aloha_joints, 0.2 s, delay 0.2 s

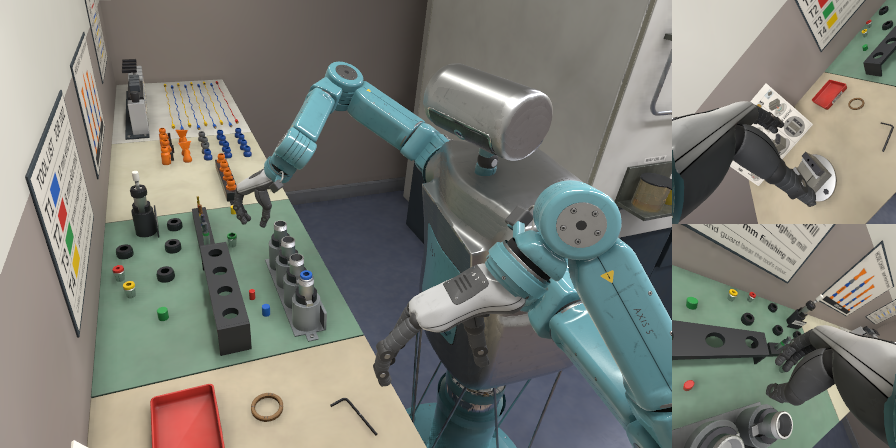R joints 134 40 -118 115 75 -84 107, 532 -223 1003, 0 0 -100, 83 -56 -1, 31, tips 15 24 125, 24 70 126, 7 70 126. L joints 29 90 41 121 101 -109 32, 339 411 1181, 0 0 -100, -100 0 0, 96, tips 15 12 123, 21 -106 124, 4 -106 125. Torso joints 238. Base. Camera 531 778 1604, -16 -84 -52, -99 17 4
[0.504, 1.563, 0.711, 2.105, 1.765, -1.900, 0.562, 1.00, 0.015, 0.012, 0.123, 0.021, -0.106, 0.124, 0.004, -0.106, 0.125, 2.338, 0.697, -2.062, 2.004, 1.302, -1.468, 1.865, 0.32, 0.015, 0.024, 0.125, 0.024, 0.070, 0.126, 0.007, 0.070, 0.126, 0.238, 0.000, 0.000, 0.000]

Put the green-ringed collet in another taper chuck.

[0.505, 1.568, 0.712, 2.101, 1.769, -1.899, 0.562, 1.00, 0.015, 0.012, 0.123, 0.021, -0.106, 0.124, 0.004, -0.106, 0.125, 2.282, 0.861, -2.159, 1.866, 1.178, -1.289, 1.630, 0.32, 0.015, 0.025, 0.124, 0.024, 0.070, 0.126, 0.007, 0.070, 0.126, 0.236, 0.000, 0.000, 0.000]
